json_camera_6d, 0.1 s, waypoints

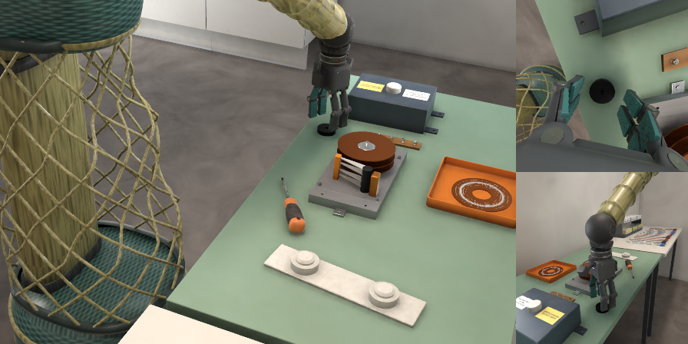R 174 -139 1768, -3 84 54, 58 45 -68, 68. Camera 1701, 3 -84 -54
{"arm": {"position": [0.174, -0.139, 1.768], "rotation": [0.814, -0.295, 0.501, 0.581, 0.453, -0.676], "gripper": 0.068}}

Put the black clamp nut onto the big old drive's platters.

{"arm": {"position": [0.174, -0.132, 1.771], "rotation": [0.820, -0.296, 0.489, 0.571, 0.460, -0.680], "gripper": 0.064}}
